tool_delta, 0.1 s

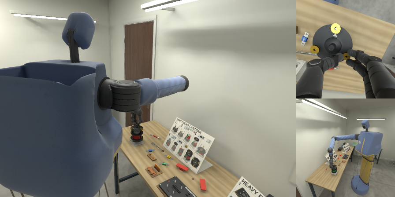R -87 751 1468, -3 100 4, -68 -5 73, 9, tips 0 -18 176, 15 15 178, -15 12 176. Base. Camera 1780, 1 32 95, 100 -3 0

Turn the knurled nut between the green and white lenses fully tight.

R502501502500498539491t500525488i500480491m500487495 B500500500
